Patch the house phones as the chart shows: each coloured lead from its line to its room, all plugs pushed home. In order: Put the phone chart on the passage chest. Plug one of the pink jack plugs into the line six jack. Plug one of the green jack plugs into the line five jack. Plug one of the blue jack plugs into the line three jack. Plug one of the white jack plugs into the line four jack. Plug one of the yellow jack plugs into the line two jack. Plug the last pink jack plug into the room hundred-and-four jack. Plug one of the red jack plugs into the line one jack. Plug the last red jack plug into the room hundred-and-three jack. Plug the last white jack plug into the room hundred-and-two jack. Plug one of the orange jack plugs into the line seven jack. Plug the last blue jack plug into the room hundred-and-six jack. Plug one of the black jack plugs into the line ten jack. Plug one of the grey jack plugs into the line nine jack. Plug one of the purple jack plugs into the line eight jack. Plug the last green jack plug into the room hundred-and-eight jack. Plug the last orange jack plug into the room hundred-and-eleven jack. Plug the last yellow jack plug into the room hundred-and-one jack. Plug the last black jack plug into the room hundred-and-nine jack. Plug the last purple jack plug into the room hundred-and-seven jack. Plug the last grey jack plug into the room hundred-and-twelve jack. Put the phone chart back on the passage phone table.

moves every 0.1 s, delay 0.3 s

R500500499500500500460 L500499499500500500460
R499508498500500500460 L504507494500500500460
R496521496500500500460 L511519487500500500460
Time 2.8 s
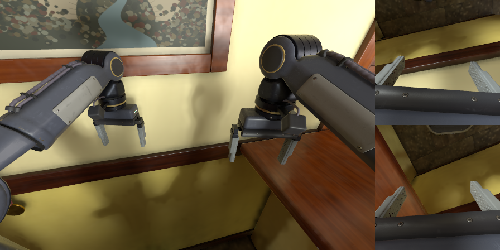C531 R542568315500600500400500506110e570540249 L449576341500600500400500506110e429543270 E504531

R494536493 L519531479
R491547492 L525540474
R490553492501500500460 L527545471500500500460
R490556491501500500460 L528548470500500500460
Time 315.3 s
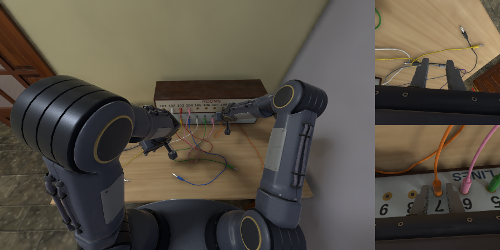C552 R550677394498587550400500497029e569567317 L459649324458591506427470439028e468535273 E500552

L536509488505497491500e496501507
L532507488504497491500e496501505
L528505488504497492500e496501505
L524504489503498493500e497501505
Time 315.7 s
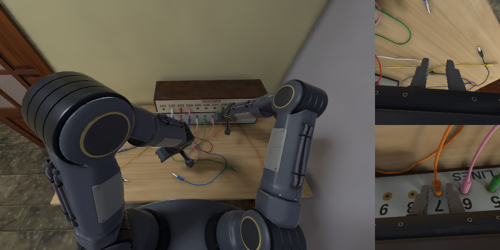C552 R550677394498587550400500497029e569567317 L476654321468594514427485434028e467535276 E500552

L520503490502498493500e498501504
L515502491501498495500e498501503
L511501493501499496500e498501503
L506500496
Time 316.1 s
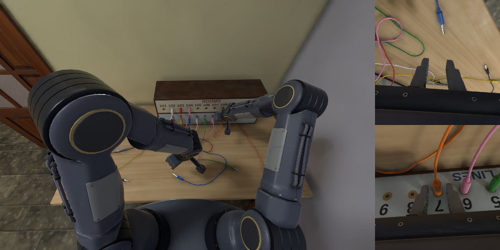C552 R550677394498587550400500497029e569567317 L488657317477596518428496431028e466536278 E500552

hold
L500500499
hold
L500499499
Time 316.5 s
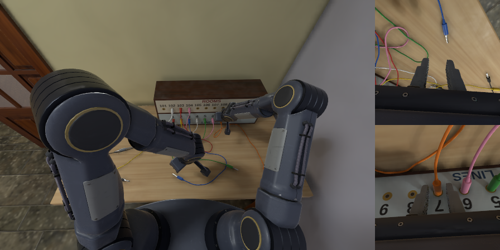C552 R550677394498587550400500497029e569567317 L492657315481596519429500430028e465536279 E500552

R499499498 L500499499500499500500
R500491493 L501503496502496502500
R500480486 L503510492505491505500
R503471479 L506516487508486509500
R506469474499500500500 L508519484509483512500
R512466466497500500500 L507517485509484512500
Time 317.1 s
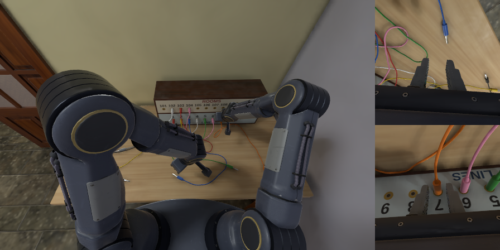C552 R550674391498587550400500497029e570563314 L493659313477595520434500425028e471537278 E500552

R519464457495499500500 L505513488507488509500
R524462449493499499500 L502508493504493505500
R525461446492499499500 L500503497501497502500
R525462446492499500500
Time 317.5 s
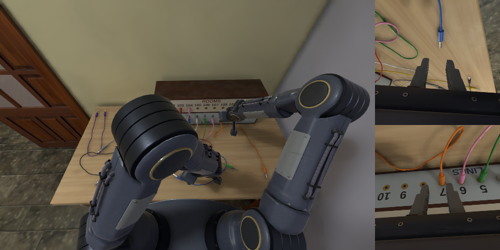C552 R553662381498588548400500497029e574555306 L495665309460588524449500414028e488543274 E500552

R525462446493498500500
R527461445493498499500
R526462446493499499500
R525462446492499500500
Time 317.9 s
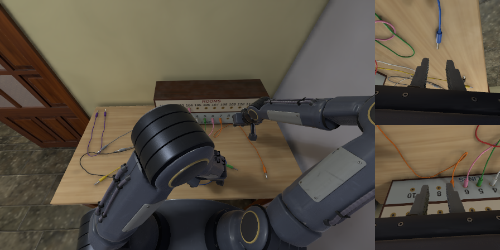C552 R564647359498592539400500495029e585544283 L495667308456587523453500412028e494546273 E500552

R526461446492499500500 L499500499
R526460446492499499500
R526461446492499499500
R526461445492499500500
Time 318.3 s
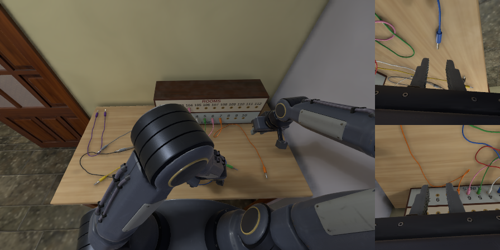C552 R576629335498596529400500493029e578534250 L495667308456587523453500412028e494546273 E500552

R527460445492498500500
R526461447493499499500
R524463450493499499500e473502476
R520470458494499499500
